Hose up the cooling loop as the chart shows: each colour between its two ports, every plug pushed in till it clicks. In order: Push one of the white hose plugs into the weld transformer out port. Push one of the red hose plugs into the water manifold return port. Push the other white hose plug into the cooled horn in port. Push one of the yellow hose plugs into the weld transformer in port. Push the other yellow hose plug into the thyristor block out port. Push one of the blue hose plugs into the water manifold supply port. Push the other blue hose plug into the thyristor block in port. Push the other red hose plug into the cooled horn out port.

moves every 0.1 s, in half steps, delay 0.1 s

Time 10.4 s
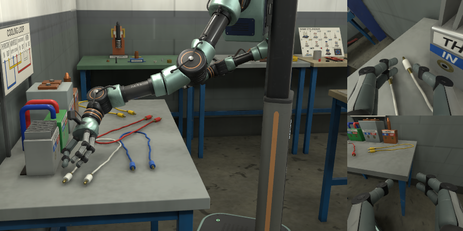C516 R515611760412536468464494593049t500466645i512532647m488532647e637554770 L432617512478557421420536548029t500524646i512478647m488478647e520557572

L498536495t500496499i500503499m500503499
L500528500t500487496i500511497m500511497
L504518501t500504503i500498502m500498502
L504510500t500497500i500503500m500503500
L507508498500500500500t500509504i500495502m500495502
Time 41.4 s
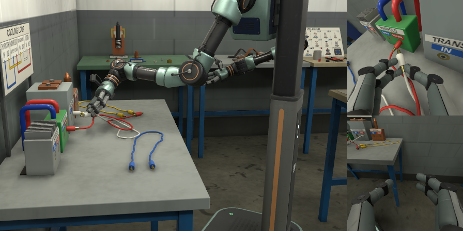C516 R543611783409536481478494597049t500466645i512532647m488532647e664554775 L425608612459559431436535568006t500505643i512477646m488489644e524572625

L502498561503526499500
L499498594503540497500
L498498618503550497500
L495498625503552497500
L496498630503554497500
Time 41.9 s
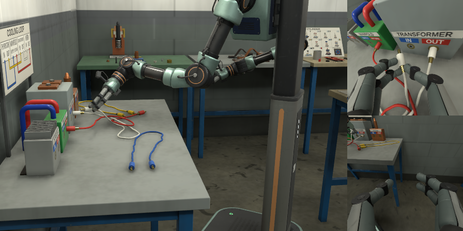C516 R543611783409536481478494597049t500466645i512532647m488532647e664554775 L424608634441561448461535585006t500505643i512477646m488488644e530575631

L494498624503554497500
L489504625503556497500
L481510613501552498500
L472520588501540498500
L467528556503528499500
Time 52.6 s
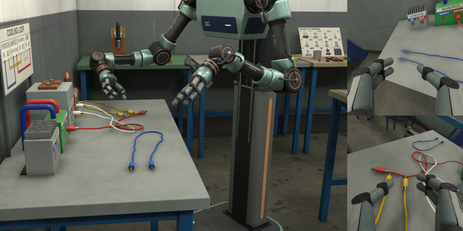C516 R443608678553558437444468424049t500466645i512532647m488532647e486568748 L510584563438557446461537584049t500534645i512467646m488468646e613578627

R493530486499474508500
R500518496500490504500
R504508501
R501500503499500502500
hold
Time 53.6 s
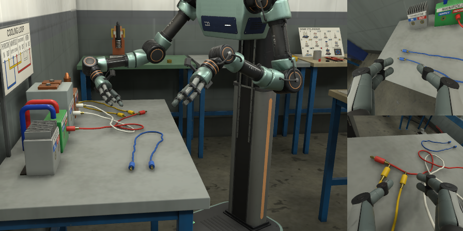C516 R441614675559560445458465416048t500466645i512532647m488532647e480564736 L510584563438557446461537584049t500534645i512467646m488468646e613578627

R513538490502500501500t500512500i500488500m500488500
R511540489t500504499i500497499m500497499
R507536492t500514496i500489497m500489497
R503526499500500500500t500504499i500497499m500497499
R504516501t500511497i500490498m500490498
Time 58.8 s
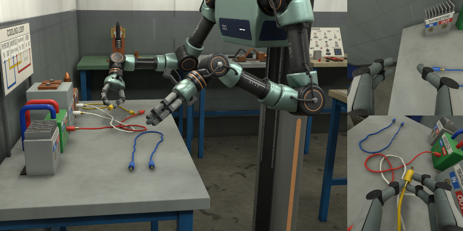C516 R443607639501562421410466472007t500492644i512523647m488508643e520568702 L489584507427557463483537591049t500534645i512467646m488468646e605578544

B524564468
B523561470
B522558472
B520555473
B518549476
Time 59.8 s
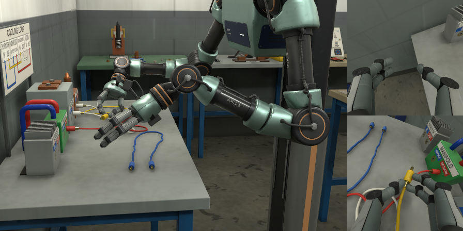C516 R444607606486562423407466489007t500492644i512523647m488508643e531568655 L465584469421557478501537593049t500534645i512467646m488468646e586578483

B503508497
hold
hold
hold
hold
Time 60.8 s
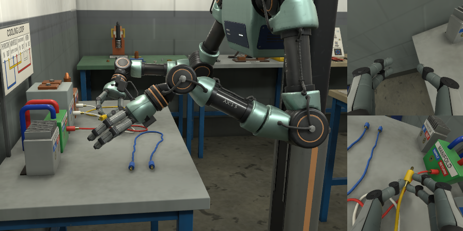C516 R443607605481562423406466495007t500492644i512523647m488508643e533568652 L463584466421557479502537593049t500534645i512467646m488468646e584578479

R476496540503570499500
R473496541503576499500
R471496540503574499500
R469498535503570499500
R466504532501566498500
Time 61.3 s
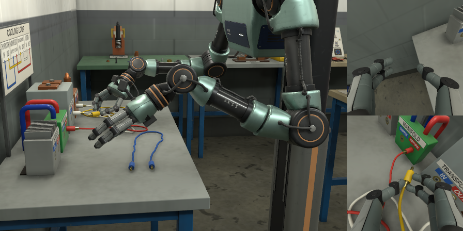C516 R436607615447564445416467543007t500492644i512523647m488508643e547567659 L463584467421557478502537593049t500534645i512467646m488468646e584578479

R461512528500560500500
R458520520500546500500
R460526510503530499500
R471524503503516499500
R486514499
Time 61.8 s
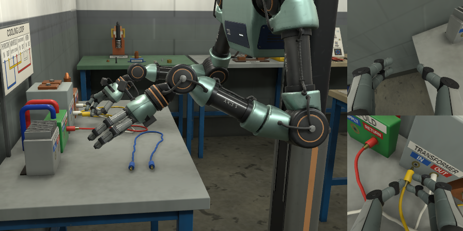C516 R424611623427565478447467578007t500492644i512523647m488508643e546573647 L463584466421557478502537593049t500534645i512467646m488468646e584578479

R496504499500502500500
hold
hold
hold
R498500499
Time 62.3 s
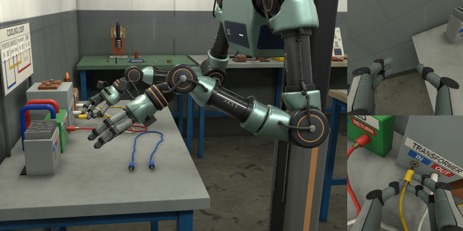C516 R422613623427565480449467580007t500492644i512523647m488508643e544574644 L463584467421557479502537593049t500534645i512467646m488468646e584578479

R496502500499502502500
R493500502
R491498501
R487498499
R486500497
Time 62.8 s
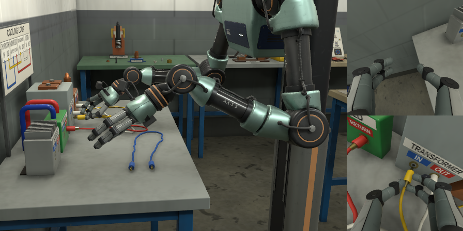C516 R420614623426565481450467580007t500492644i512523647m488508643e543574643 L463584466421557478502537593049t500534645i512467646m488468646e584578479

R486498497
R486496499
R484496498
R478494496
R472494495
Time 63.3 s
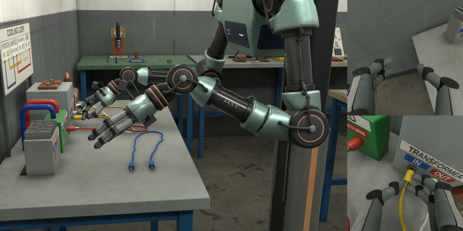C516 R417614622427565481450467580007t500492644i512523647m488508642e539574641 L463584466421557479502537593049t500534645i512467646m488468646e584578479

R470494495
R468490494
R468490494
R474492494
R476492495
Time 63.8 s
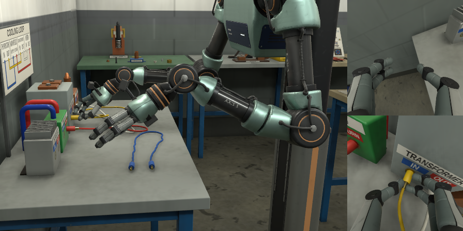C516 R414614622427566481450468580008t500490645i512523647m488506641e535574639 L464583467421557479502537593049t500534645i512467646m488468646e584578479

R487494495
R499494497
R505496498
R512496498
hold
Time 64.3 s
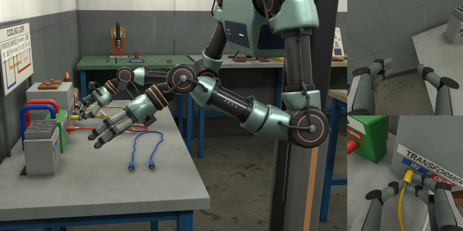C516 R414614622427565481450467580007t500491644i512523647m488507642e536574640 L463584466421557478502537593049t500534645i512467646m488468646e583578479

hold
R507496498
hold
Rt500496500i500496500m500506503
Rt500476501i500505500m500524505
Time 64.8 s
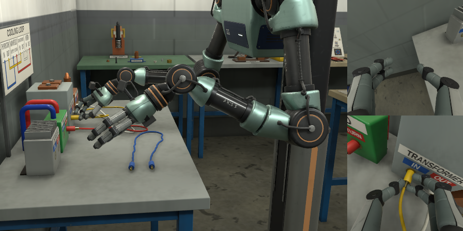C516 R414614622426565481450467580007t500491644i512523647m488508642e537574640 L463584466421557478502537593049t500534645i512467646m488468646e584578479

R504498500t500467499i500510500m500533504
R500498500t500473500i500511500m500531503
R498496499t500491500m500510500
R510488502t500502501m500498500
R526474504t500505501m500493500
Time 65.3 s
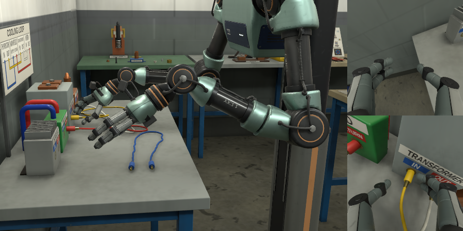C516 R415614622426565481450467580056t500462645i512532647m488539647e537574640 L463584466421557479502537593049t500534645i512467646m488468646e584578479

R550454505500494500500m500495500
R569442499499484502500
R578454483499464502500
R575480468499444502500
R574496454499428502500
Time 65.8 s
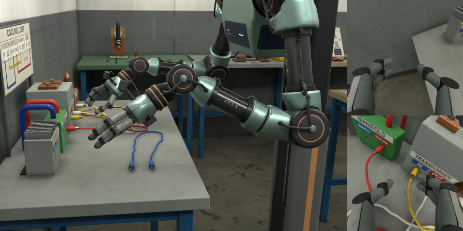C516 R428604621429564472441467574049t500466646i512532647m488533647e547571653 L463584466421557479502537593049t500534645i512467646m488468646e584578479

R575504448499418502500
R578506445497412501500
R581506442495408502500
R580504439495406502500
R578504439496408500500
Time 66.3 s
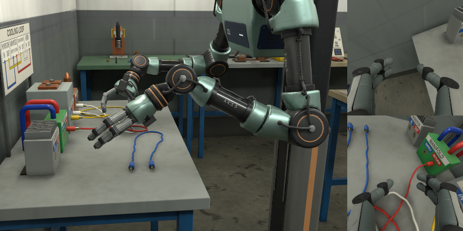C516 R448605607464563431408466517049t500466646i512533647m488532647e548566661 L463584467421557478502537593049t500534645i512467646m488468646e584578479

R576504438496410500500
R573506441496416500500
R552504456498440499500
R532500474500462500500
R515498489500482500500
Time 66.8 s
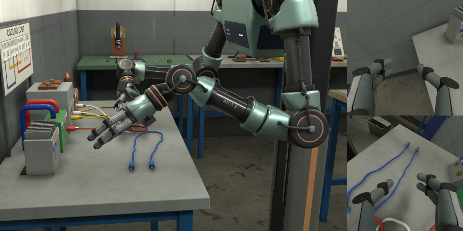C516 R468607592520561423420465451049t500466646i512533647m488532647e536572645 L463584466421557478502537593049t500534645i512467646m488468646e584578479

hold
hold
hold
hold
B500495500
B500486500
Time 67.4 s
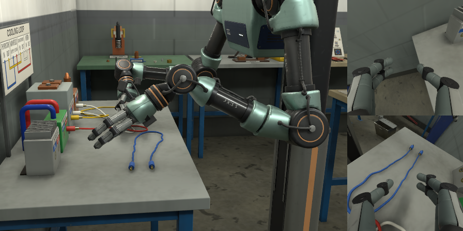C516 R469607591524560424423465447049t500466646i512533647m488532647e534573643 L463584466421557478502537593049t500534645i512467646m488468646e584578479

B500475500
B500465500
B500456500
B500448500
B500440500
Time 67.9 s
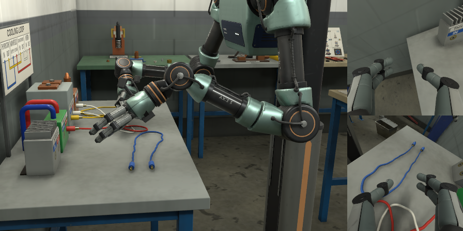C516 R467606604524561424423465447049t500466646i512533647m488532647e533573656 L461584480421557479502537593049t500534645i512467646m488468646e582578493

B500437501
B500433501
B500430500
B500428500
B500429500
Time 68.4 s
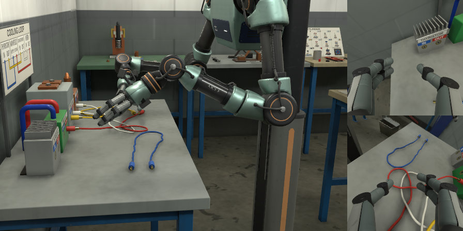C516 R463606637524561424423465447049t500466646i512533647m488532647e528573689 L457584513421557478502537593049t500534645i512467646m488468646e577578525

B500431500
B500436500
B500440500
B500448500
B500457500
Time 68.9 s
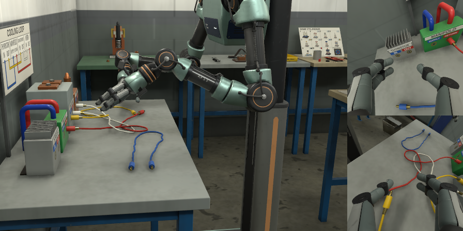C516 R458607673524560424423465447049t500466646i512533647m488532647e523573724 L452584548421557478502538593049t500534645i512467646m488468646e572578560

B500465501
B500475501
B500484500
hold
hold
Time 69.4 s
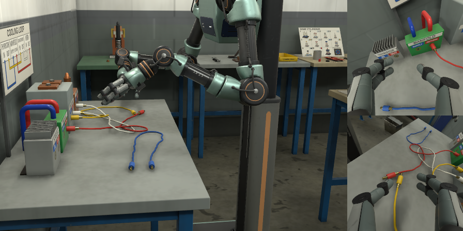C516 R455607689524560424423465447049t500466646i512533647m488532647e520573740 L449583564421557478501538593049t500534645i512467646m488468646e570578576

hold
R503498499
hold
hold
hold
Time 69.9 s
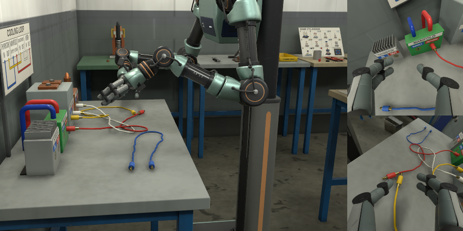C516 R455606688524560424423465447049t500466646i512533647m488532647e520573740 L449584564421557478502537593049t500534645i512467646m488468646e570578577

hold
hold
R509518493500496500500
R516538487500492500500
R513538488
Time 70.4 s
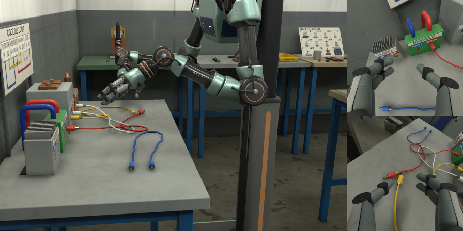C516 R456608688525560424423465447049t500466646i512533647m488532647e521573740 L449584564421557478502537593049t500534645i512467646m488468646e570578577

R507522494
R503510499
hold
hold
hold
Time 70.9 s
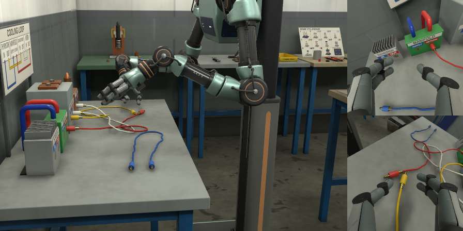C516 R458614687527560425425465445049t500466646i512533647m488532647e521574737 L449584564421557478502537593049t500534645i512467646m488468646e570578577

R503510497t500509500i500491500m500491500
R506526491t500513500i500488500m500487500
R507536488t500512500i500488500
R504538489500498500500t500509497i500493498m500493498
R503534493t500503500i500497500m500497500
R503528497t500509497i500494498m500493498
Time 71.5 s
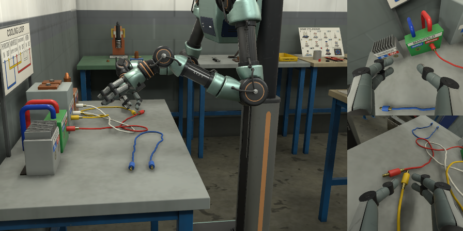C516 R458621685528560425425465444024t500479645i512521646m488520647e521575733 L449584564421557478502537593049t500534645i512467646m488468646e570578577

R502518501t500515494i500488496m500488496
R502514501t500497501i500500501m500501500
Rt500491504m500504502
Ri500507503m500507503
Rt500488505i500503501
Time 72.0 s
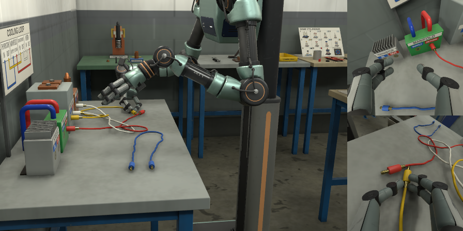C516 R458624684528560425425464444010t500489642i512516646m488515645e520575732 L450584564421557478502537593049t500534645i512467646m488468646e570578577

Rt500487504i500501500m500502500
R504508501t500495503i500504500m500491500
Rt500497503m500479491
Rt500517495i500503500m500479491
Rm500479490
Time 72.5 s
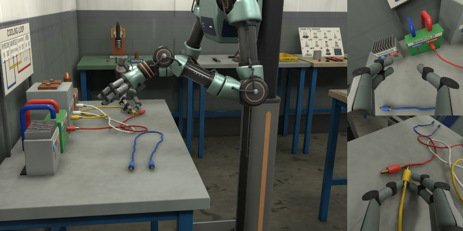C516 R458624684528560425425465444013t500488643i512522647m488513646e520575732 L450584564421557478502537593049t500534645i512467646m488468646e570578577

Rm500480489
Rt500513495m500480489
Rt500514495
hold
hold
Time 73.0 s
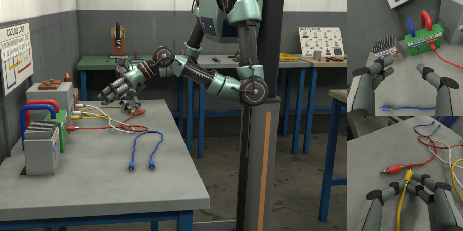C516 R458624684528560425425464444006t500492644i512523647m488509643e520575732 L450584564421557478502537593049t500534645i512467646m488468646e570578577

hold
R502494501
R502476501
R500440500501504498500
R495416502500510500500
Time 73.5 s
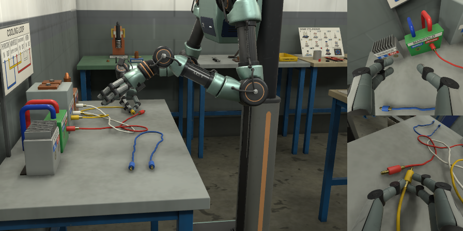C516 R458623684528560425425465444006t500493645i512523647m488510643e521576732 L449584564421557478502537593049t500534645i512467646m488468646e570579577

R476424506500530500500
R454448508500552500500m500480489
R436472509498570499500
R434490510497572501500
R450498508497556501500
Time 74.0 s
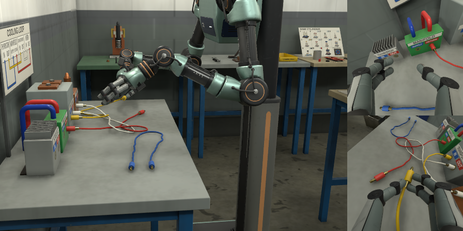C516 R448608686502561421410465472006t500493645i512523647m488510643e526574742 L449584564421557478502537593049t500534645i512467646m488468646e570578577

R473498504499532502500
R488498502500516500500
R498500499
hold
hold
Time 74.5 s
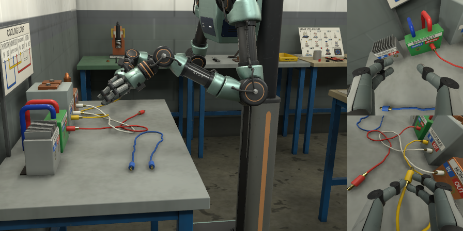C516 R440607687479560423406465498006t500493645i512523647m488510643e531574744 L449584564421557478502537593049t500534645i512467646m488468646e570578577

R502498501
B500504501
B499511502
B498520503
B497529504
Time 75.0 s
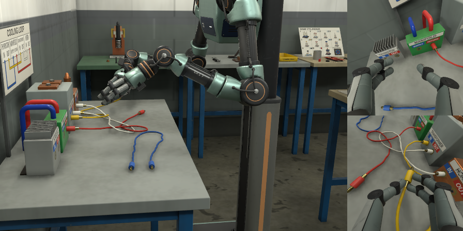C516 R441608685479560423406465498006t500493645i512523647m488510643e531574742 L450583562421557478501538593049t500534645i512467646m488468646e571578575

B496537506
B495544507
B495551509
B495556510
B494561510
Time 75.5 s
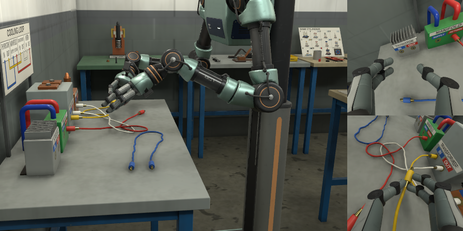C516 R446607659481560422406465496006t500493645i512523647m488510643e534574722 L458584537422557476499538593049t500534645i512467646m488468646e577578555

B493565510
B492570511
B492571512
B492572513
B492574513
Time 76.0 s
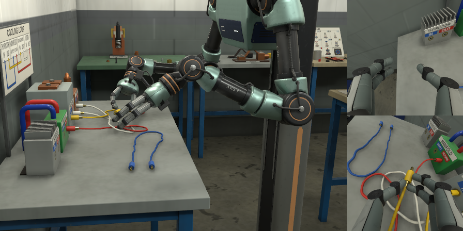C516 R455607620484560422407465492006t500493645i512523647m488510643e541574688 L472584498423557473495537593049t500534645i512467646m488468646e590578523

B493572512
B493573512
B493570511
B493566511
B493561510
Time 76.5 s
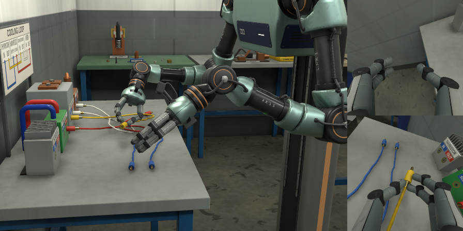C516 R466607578488560421407465488006t500493645i512523647m488510643e549574649 L488584457424557470491537592049t500534645i512467646m488468646e606578487

B494555510
B495552509
B496543507
B496536506
B497529505
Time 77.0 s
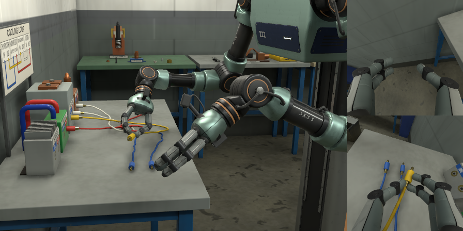C516 R475607549490560421407465485006t500493645i512523647m488510643e556574621 L502584429425557467488537592049t500534645i512467646m488468646e618578461

B498521504
B499512502
hold
hold
hold
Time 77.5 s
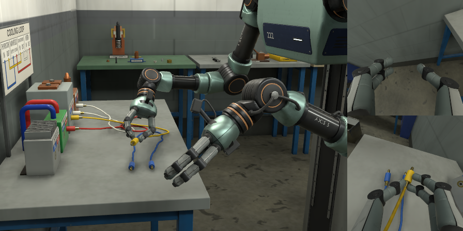C516 R478607541491560421408465484006t500493645i512523647m488510643e559574612 L506584421425557467487537592049t500534645i512467646m488468646e623578452

hold
hold
hold
hold
hold
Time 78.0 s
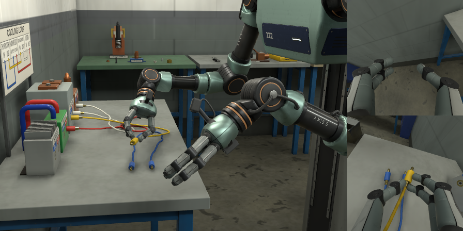C516 R478607541491560421408465484006t500493645i512523647m488510643e559574612 L505584421425557466487537592049t500534645i512467646m488468646e623578452

R495498502500508500500
R482498502500518500500
R461498500502542501500
R442498501503564499500
R429496500503576499500
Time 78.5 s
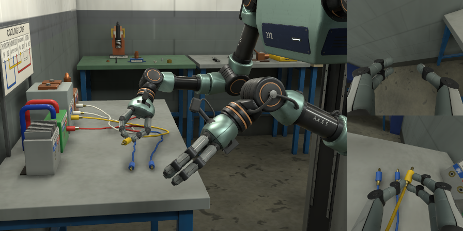C516 R471608541475561425406466504006t500493645i512523647m488510643e560574611 L505584421425557466487537592049t500534645i512467646m488468646e623578452

R425496498502578501500
R425496498502576501500
R427496499502574501500
R428500497502570501500
R428508497501564498500
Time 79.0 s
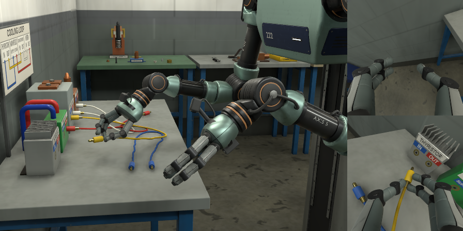C516 R451608542435563457428466560006t500493645i512523647m488510643e564580594 L505584421425557466487537592049t500534645i512467646m488468646e623578452

R429520495501552498500
R436528494502538501500
R457524496502522501500
R477516497
hold
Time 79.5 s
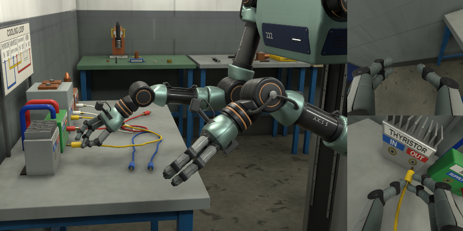C516 R435613541425563482452466581006t500493645i512523647m488510643e556579576 L505584421425557467487537592049t500534645i512467646m488468646e623578452

hold
hold
hold
R495500496
R490500492
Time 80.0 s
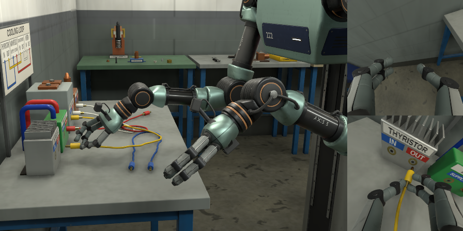C516 R435614541425563482452466581006t500493645i512523647m488510643e555578575 L505584421425557466487537592049t500534645i512467646m488468646e623578452

R488498493
R489498496500498500500
R486498497
R484498498
R483498500
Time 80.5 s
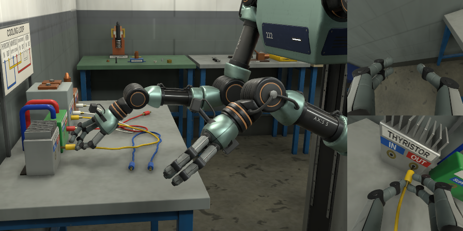C516 R431614539425563482452466581006t500493645i512523647m488510643e551577574 L505584421425557466487537592049t500534645i512467646m488468646e623578452

R486498499
R484496498
R477494497
R471494497
R469492496
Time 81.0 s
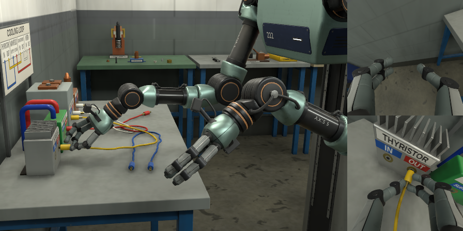C516 R427614539425564482451466581006t500493645i512523647m488509643e547576573 L506584421425557466487537592049t500534645i512467646m488468646e623578452

R468490494
R468492494
R474492494499500504500
hold
R484494496
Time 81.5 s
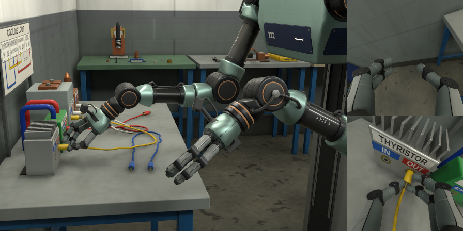C516 R425614539426565482452467581007t500491645i512523647m488508642e544574572 L506583421425557466487537592049t500534645i512467646m488468646e623578452

R496496499
R503496499
R509498499
R509498499
Rm500480489
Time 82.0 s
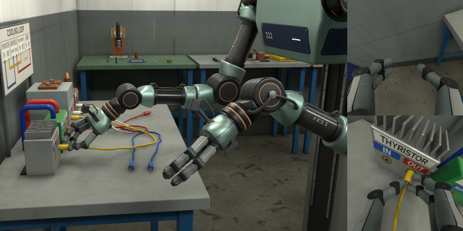C516 R426614539425563482452466581006t500493645i512523647m488509643e546575573 L505584421425557466487537592049t500534645i512467646m488468646e622578452

hold
Rt500513494
Rt500496499i500495499m500507503
R504498500t500476500i500503500m500520504
R503498499t500468499i500510500m500530504
Rm500529502
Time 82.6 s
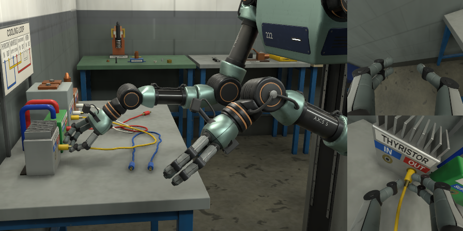C516 R427614539425563482452466581023t500481645i512522647m488519646e547576573 L505584421425557466487537592049t500534645i512467646m488468646e623578452

R499496502t500490500i500508500m500511500
R509488504t500501501m500499500
R526476506
R552456505500494500500m500496500
R572442509500486500500
